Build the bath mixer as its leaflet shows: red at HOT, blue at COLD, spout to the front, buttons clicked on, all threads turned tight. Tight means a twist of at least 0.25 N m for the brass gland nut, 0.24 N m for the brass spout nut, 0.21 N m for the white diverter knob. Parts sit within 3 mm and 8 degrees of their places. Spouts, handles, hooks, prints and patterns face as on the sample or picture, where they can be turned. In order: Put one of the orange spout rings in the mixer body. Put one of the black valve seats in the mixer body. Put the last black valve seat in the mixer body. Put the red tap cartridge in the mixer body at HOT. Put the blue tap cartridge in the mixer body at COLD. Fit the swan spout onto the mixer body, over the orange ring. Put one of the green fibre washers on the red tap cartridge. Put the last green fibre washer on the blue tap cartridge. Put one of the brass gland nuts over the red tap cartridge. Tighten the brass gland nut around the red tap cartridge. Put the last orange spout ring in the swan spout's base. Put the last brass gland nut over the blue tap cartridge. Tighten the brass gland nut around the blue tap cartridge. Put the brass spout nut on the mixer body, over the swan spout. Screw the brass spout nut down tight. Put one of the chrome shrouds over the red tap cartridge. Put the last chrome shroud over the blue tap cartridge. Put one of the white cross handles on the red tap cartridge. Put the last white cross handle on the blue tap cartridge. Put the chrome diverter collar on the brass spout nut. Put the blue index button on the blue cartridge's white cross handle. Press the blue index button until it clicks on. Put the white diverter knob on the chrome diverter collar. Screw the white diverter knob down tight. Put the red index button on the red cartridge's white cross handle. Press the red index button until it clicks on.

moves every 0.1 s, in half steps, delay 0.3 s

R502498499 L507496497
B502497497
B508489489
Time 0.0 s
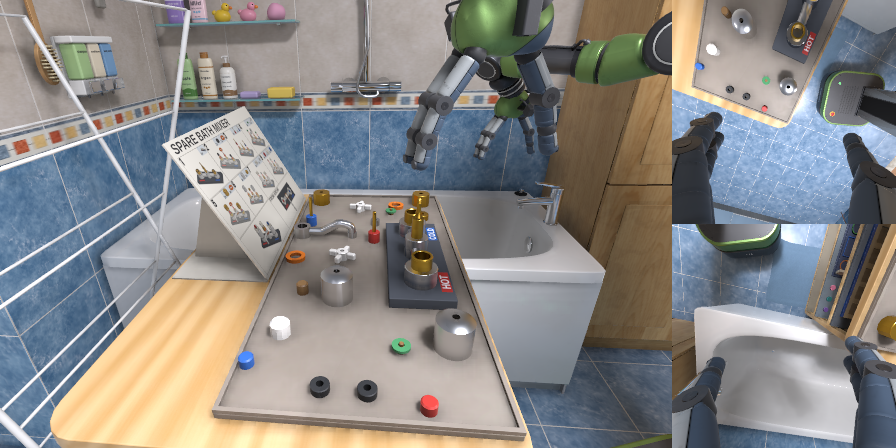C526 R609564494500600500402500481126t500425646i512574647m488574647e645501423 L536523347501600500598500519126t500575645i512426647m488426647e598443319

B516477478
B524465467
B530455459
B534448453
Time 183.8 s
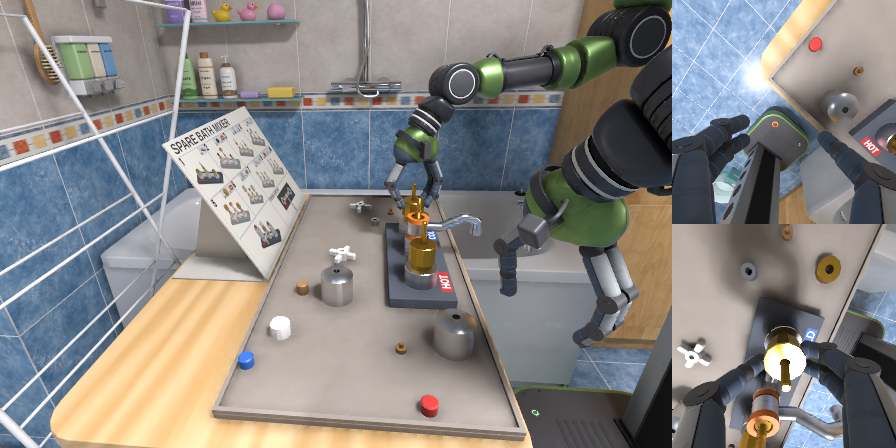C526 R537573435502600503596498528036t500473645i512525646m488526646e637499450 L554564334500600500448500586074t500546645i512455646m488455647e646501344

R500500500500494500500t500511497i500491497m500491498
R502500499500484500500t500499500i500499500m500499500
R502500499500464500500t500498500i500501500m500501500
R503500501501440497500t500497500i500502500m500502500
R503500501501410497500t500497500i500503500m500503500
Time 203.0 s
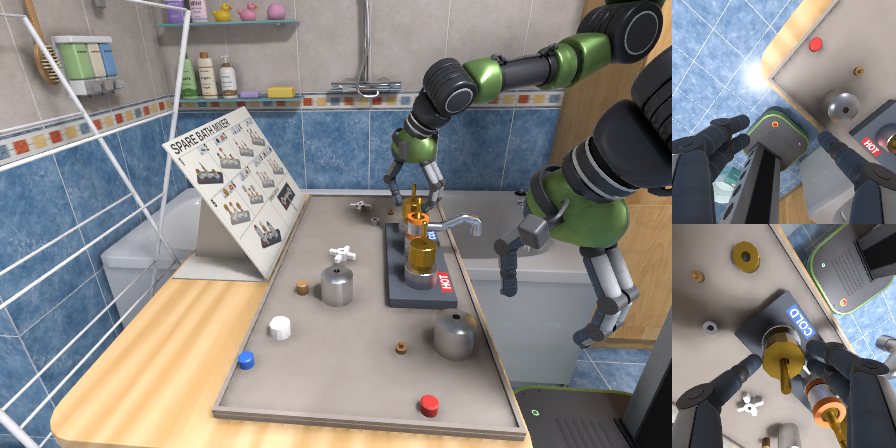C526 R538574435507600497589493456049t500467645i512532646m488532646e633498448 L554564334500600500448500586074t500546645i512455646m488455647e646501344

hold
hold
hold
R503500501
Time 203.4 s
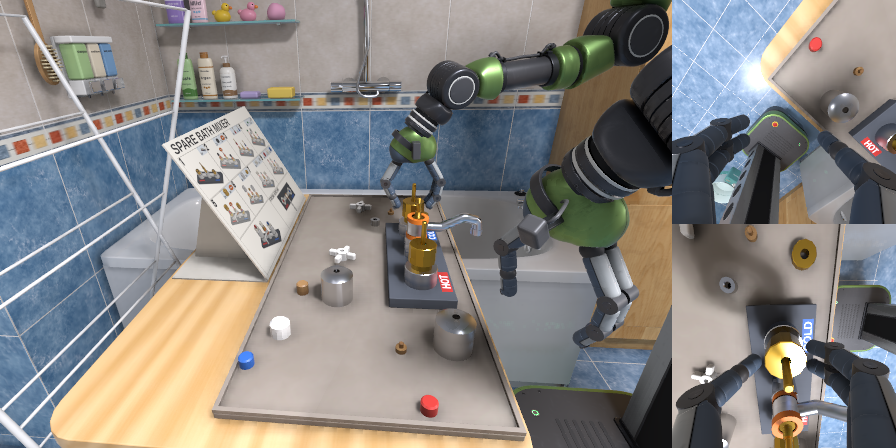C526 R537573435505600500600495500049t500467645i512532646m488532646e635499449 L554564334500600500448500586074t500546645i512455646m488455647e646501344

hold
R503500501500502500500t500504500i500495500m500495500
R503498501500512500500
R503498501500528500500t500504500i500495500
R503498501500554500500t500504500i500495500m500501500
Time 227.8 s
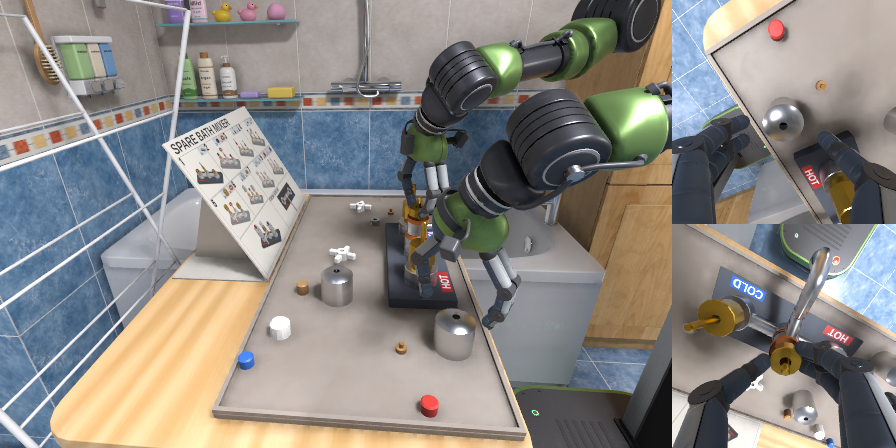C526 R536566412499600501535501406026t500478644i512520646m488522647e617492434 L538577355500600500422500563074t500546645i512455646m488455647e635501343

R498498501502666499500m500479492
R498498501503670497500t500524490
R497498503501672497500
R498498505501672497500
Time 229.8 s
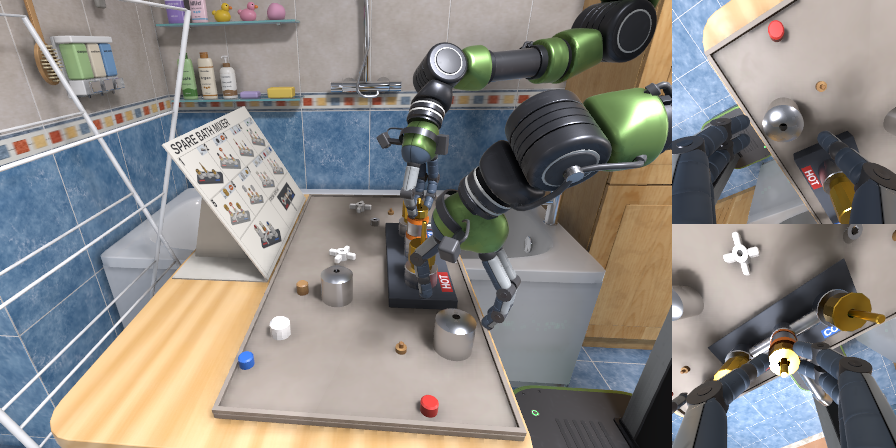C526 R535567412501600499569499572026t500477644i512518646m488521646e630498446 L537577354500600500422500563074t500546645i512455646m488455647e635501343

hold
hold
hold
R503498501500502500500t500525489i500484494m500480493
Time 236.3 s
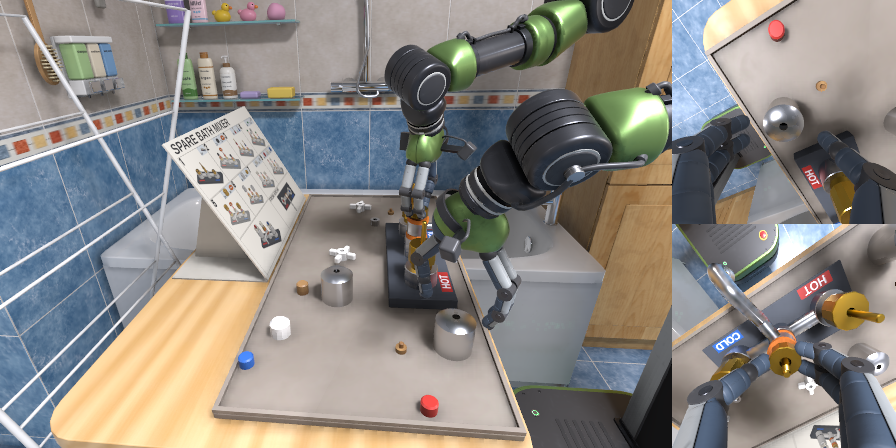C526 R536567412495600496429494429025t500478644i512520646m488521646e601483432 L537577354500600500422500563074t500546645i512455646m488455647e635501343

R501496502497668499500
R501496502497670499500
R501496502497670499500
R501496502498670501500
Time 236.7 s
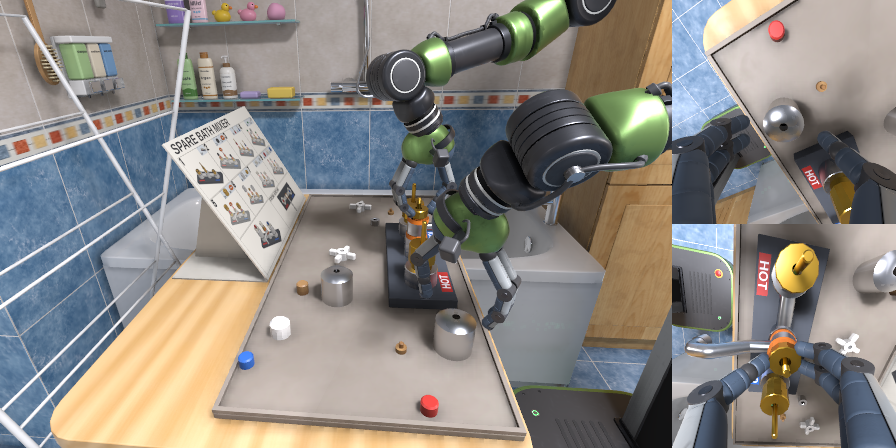C526 R535567412494600501400494508025t500478644i512520645m488521646e601483437 L537577354500600500422500563074t500546645i512455646m488455647e635501343

R501496502496670501500
R501496504496670501500
R501496504496670501500
R501496504497670503500
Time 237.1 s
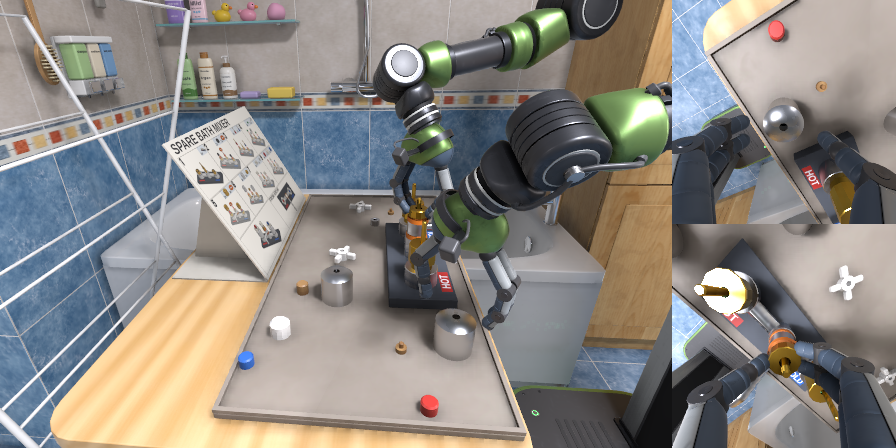C526 R535567412497600507442493581025t500478644i512519645m488521646e610490442 L537577354500600500422500563074t500546645i512455646m488455647e635501343

R501496504497668503500
R501496504498662505500
R501496502498652505500
R501496502498620507500
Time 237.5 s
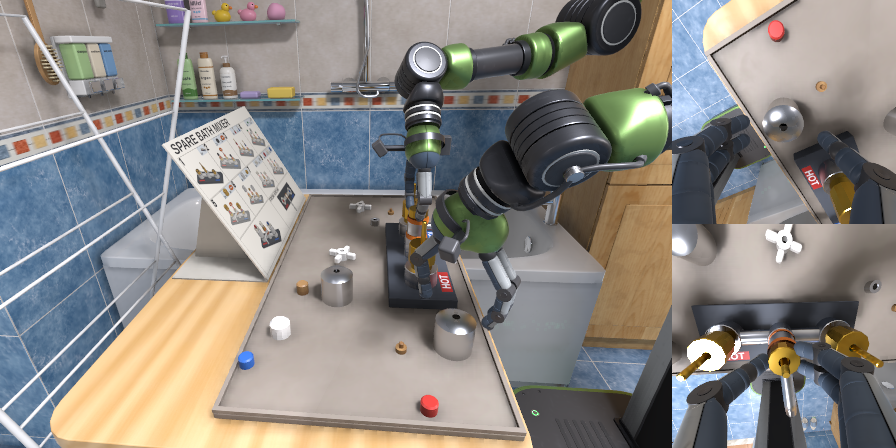C526 R535567412503600507525492596026t500477644i512519645m488520646e622495445 L537577354500600500422500563074t500546645i512455646m488455647e635501343

R500496500498578507500
hold
hold
hold
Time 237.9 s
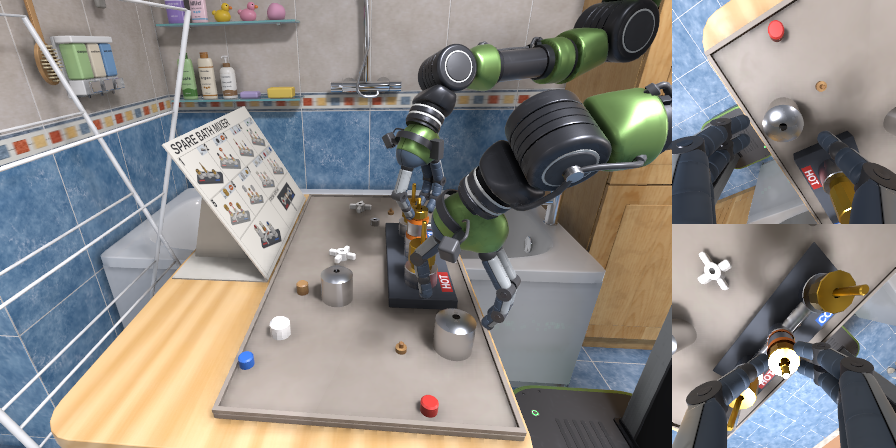C526 R535568412506600504584493553026t500477644i512519645m488520646e629497445 L537577355500600500422500563074t500546645i512455646m488455647e635501343

hold
hold
hold
hold
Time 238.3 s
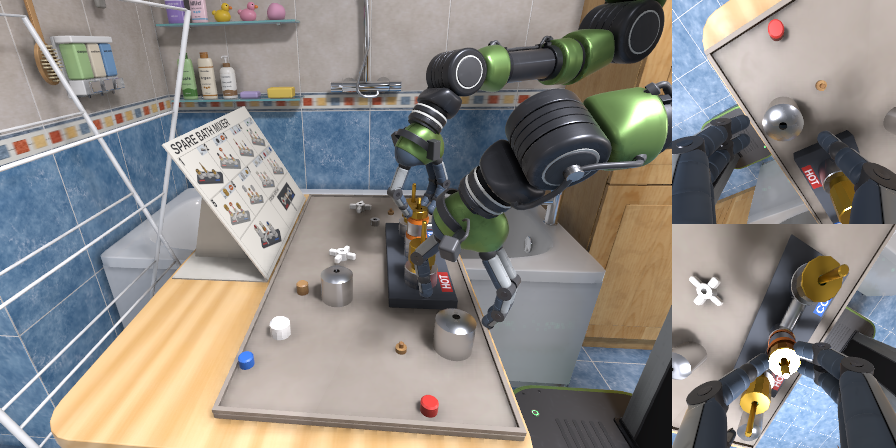C526 R535568412505600503590494544025t500477644i512519645m488520646e630497445 L537577355500600500422500563074t500546645i512455646m488455647e635501343

hold
R499494498
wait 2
R501494497500494500500t500517494i500488496m500486495
R501494497498486501500t500505499i500496499m500496499
R501494497498464501500t500499500i500501500m500501500
R501496497498440501500t500498500i500502500m500502500
R504496499500404500500t500497500i500502500m500502500
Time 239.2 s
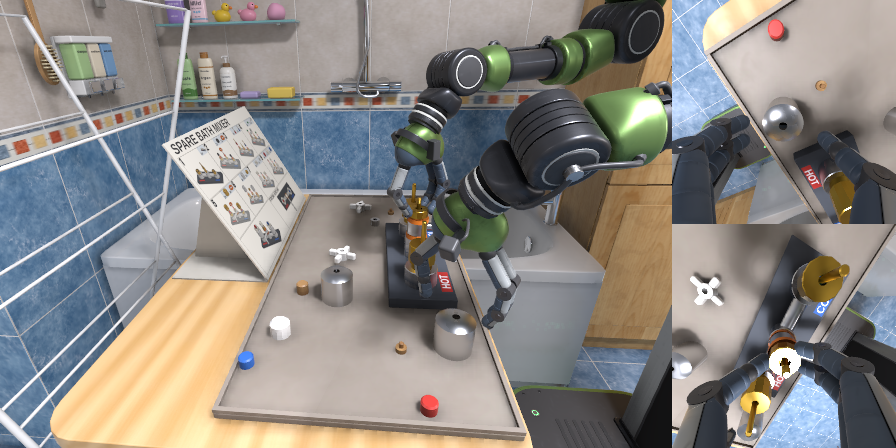C526 R535567412505600503589494546027t500477644i512520646m488521646e629497445 L537577355500600500422500563074t500546645i512455646m488455647e635501343

R504498499500374500500t500497500m500502500
R504498499500352500500t500497500i500501500m500502500
R502500499497340499500t500499500
R502498499496334500500i500503500m500503500
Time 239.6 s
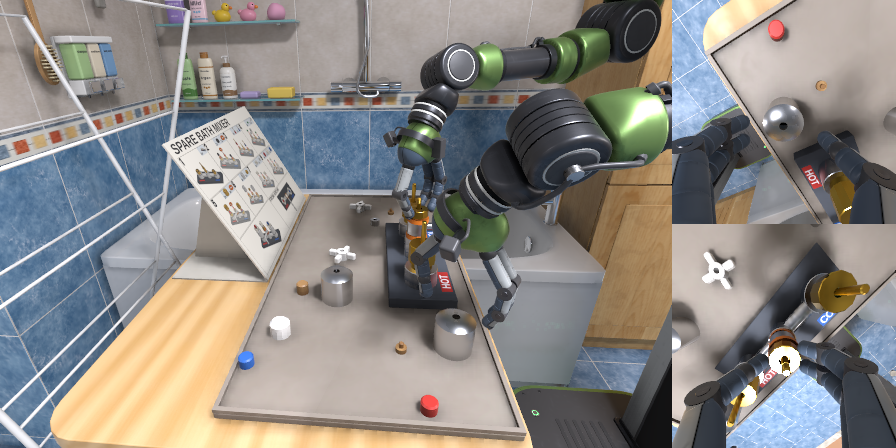C526 R535567412504600505564493577033t500474645i512523646m488524647e627497445 L538577355500600500422500563074t500546645i512455646m488455647e635501343

R502498499496330500500t500500501i500504500
R504496499496330500500t500499501
R504496499497330499500
R504496500497330497500
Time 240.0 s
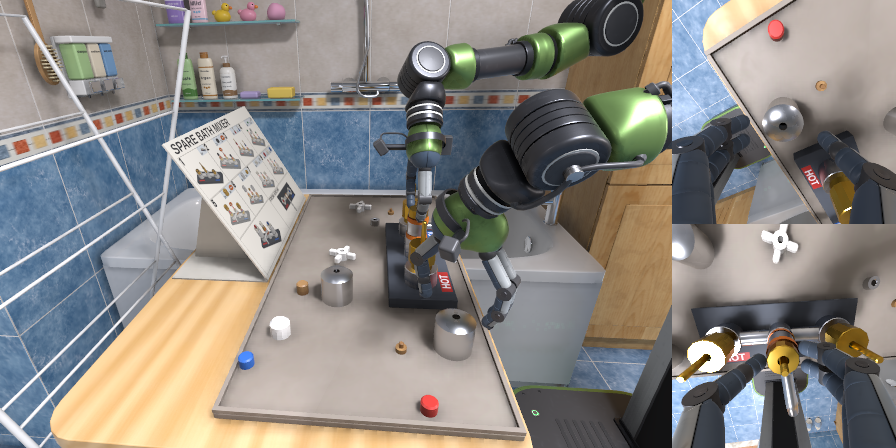C526 R535567412499600507485493599037t500472645i512526646m488527647e616493444 L537577355500600500422500563074t500546645i512455646m488455647e635501343

R504496500499330496500
R505496502499330496500
R505496502500332496500
R505496502501332497500
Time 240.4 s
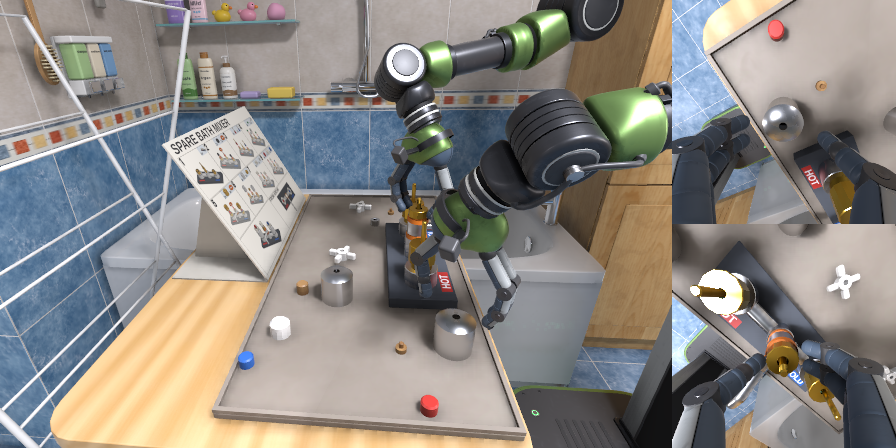C526 R535567412494600503414493551039t500471646i512528646m488528647e604486440 L537577355500600500422500563074t500546645i512455646m488455647e635501343

R505496502501332497500
R505496502501330497500
R503496501501330497500
R503498503501330497500
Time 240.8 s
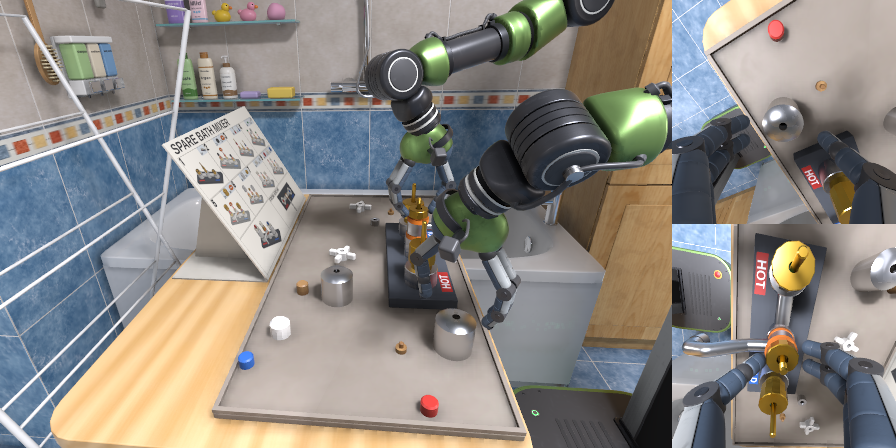C526 R535567412494600498406494466039t500471646i512528646m488528647e599482434 L537577355500600500422500563074t500546645i512455646m488455647e635501343

R501498504502330499500
R501498504502330499500
R501496504503330501500
R503498503503330501500
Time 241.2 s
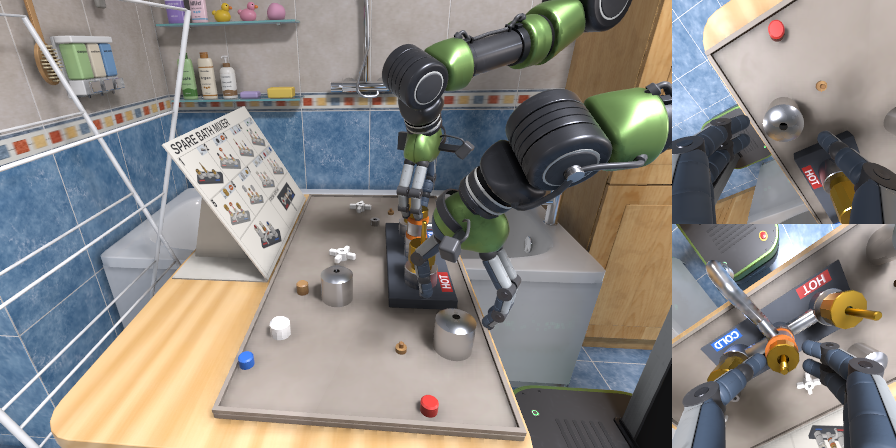C526 R535567412498600494467493406039t500471646i512528646m488528647e606486432 L537577355500600500422500563074t500546645i512455646m488455647e635501343

R503498503503332501500
R503498501501332502500
R501498502501332502500
R501496502499338503500
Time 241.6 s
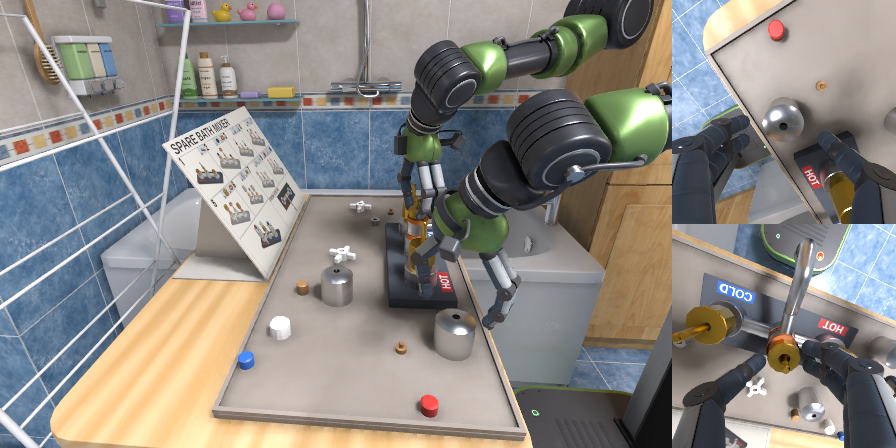C526 R535567412504600495552493415039t500471646i512528646m488528647e619493436 L537577355500600500422500563074t500546645i512455646m488455647e635501343

R499496503500346504500
R498496501498376505500
R496496501498418505500
R498498501500458504500
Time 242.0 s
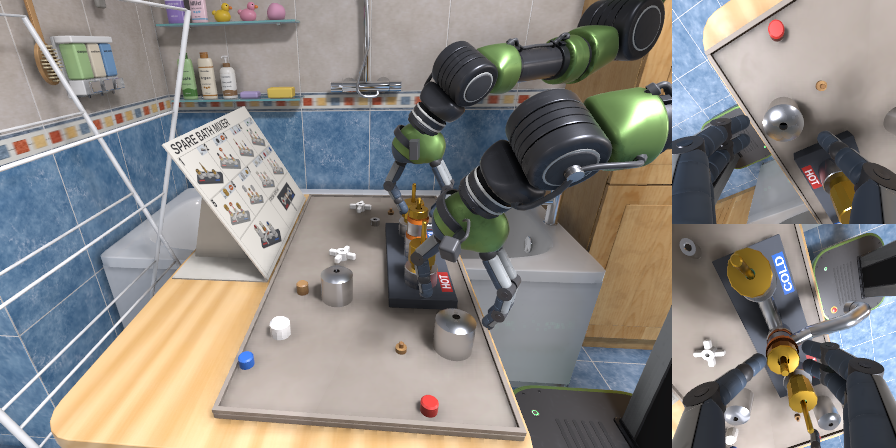C526 R535567412508600499598492484039t500471646i512528646m488528647e628497442 L537577355500600500422500563074t500546645i512455646m488455647e635501343

hold
hold
hold
hold
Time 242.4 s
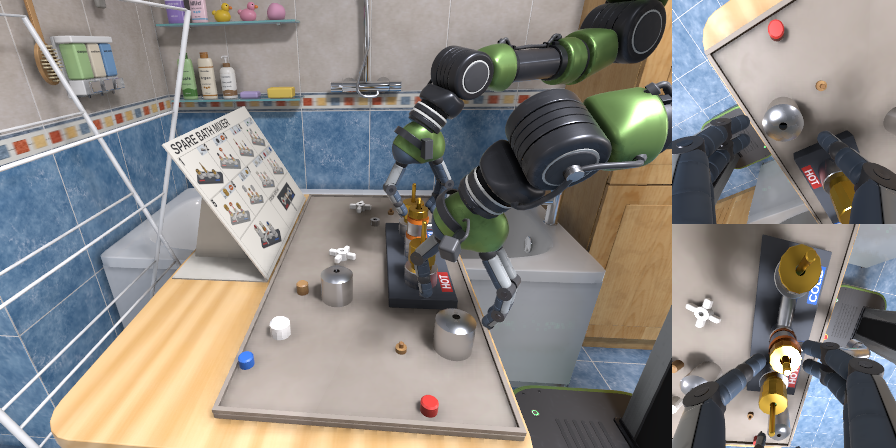C526 R535567412505600501598495519039t500471646i512528646m488528647e630497444 L537577355500600500422500563074t500546645i512455646m488455647e635501343

R503500501500510500500t500505500i500496500m500495500
R503498501500522500500
R503498501500548500500t500505500i500496500m500495500
R501498504500574500500t500505500i500496500m500498500
R501500504500606500500t500501500i500496501m500500499
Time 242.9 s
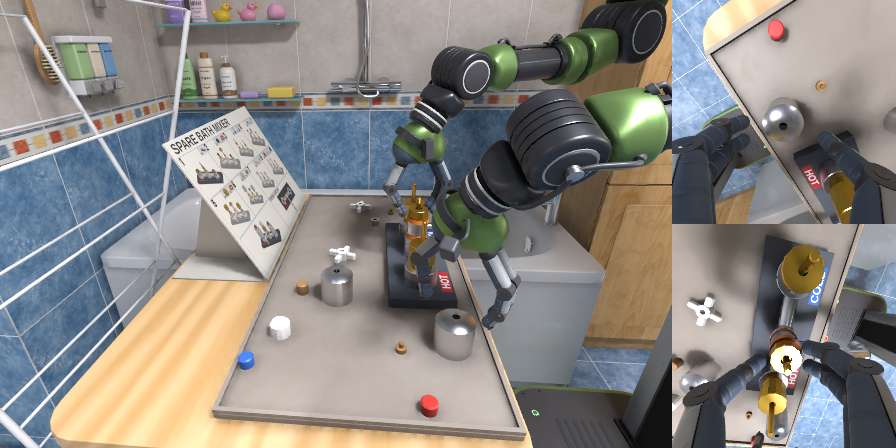C526 R535567412505600501598495517035t500474646i512526646m488525647e630497444 L537577355500600500422500563074t500546645i512455646m488455647e635501343

R501500504500634500500t500505498i500497499m500496499
R503500503501654502500t500515494i500491497m500487496
R501498502503664501500t500524489i500485494m500482494
R503498501503666501500t500526489i500483494m500481494
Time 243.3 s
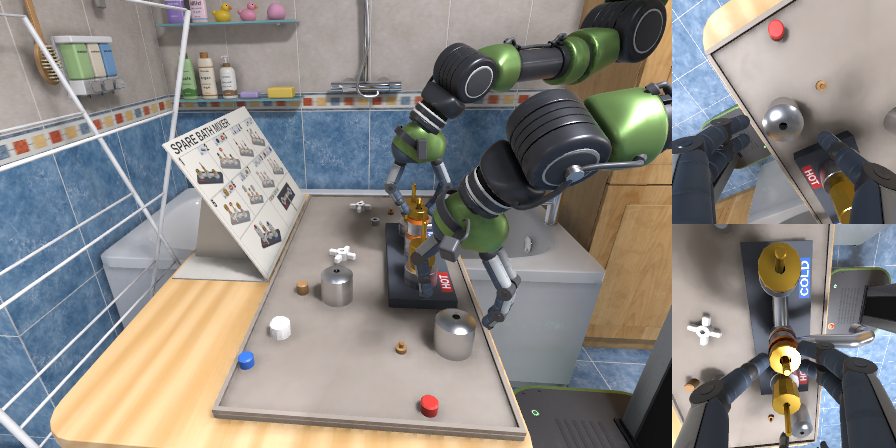C526 R535567412506600499598494479030t500476646i512522647m488524646e627496441 L537577355500600500422500563074t500546645i512455646m488455647e635501343

R503496501503668501500t500526489i500482494m500481493
R504496500503668501500t500525489m500480493
R503496501504668500500
R503496501504668499500
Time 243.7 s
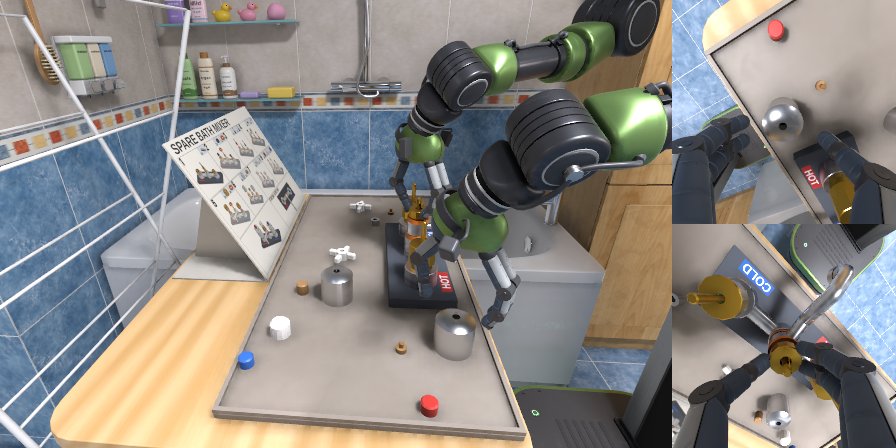C526 R535567412504600494550493414026t500478644i512521646m488522646e618492436 L537577355500600500422500563074t500546645i512455646m488455647e635501343

R502496499501668497500
R502496499501668497500
R502496499501668497500
R502496499501668497500
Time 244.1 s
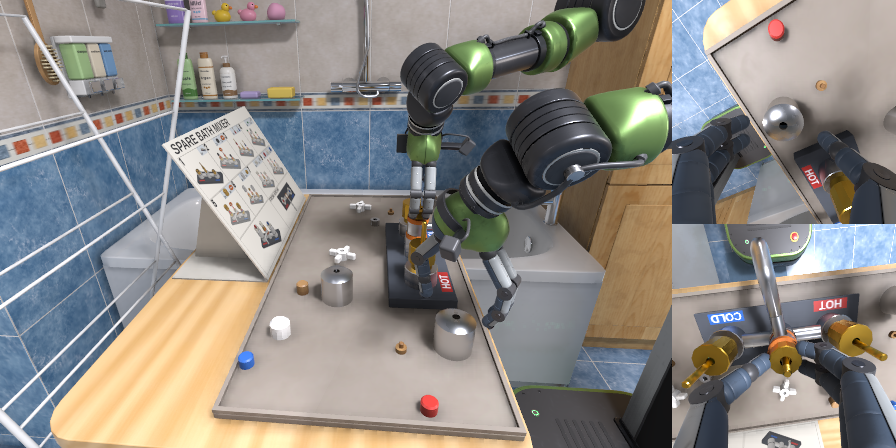C526 R535568412497600494466494406026t500478644i512521646m488521646e606485432 L538577355500600500422500563074t500546645i512455646m488455647e635501343

R502496499499668498500
R500496500499668498500
R500496500497670499500
R500496500497670499500
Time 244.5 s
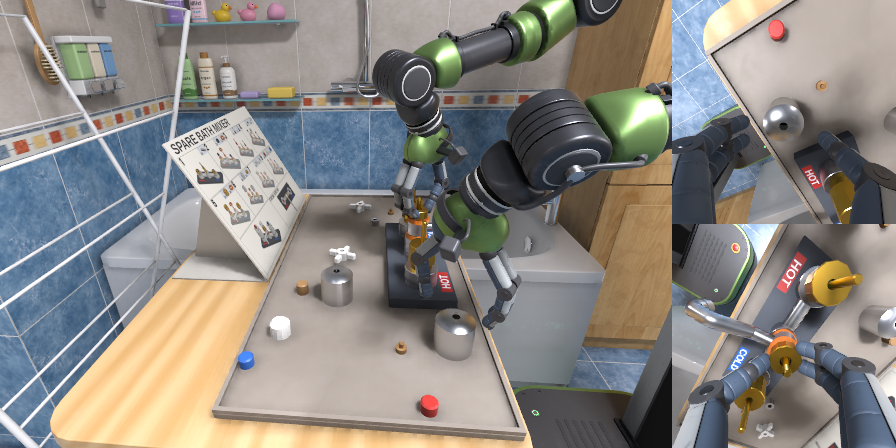C526 R536568412494600499406494465026t500478644i512521646m488521646e599482434 L538577355500600500422500563074t500546645i512455646m488455647e635501343

R500496500497670499500
R498496501496670501500
R498496501496670501500
R498496501496670501500
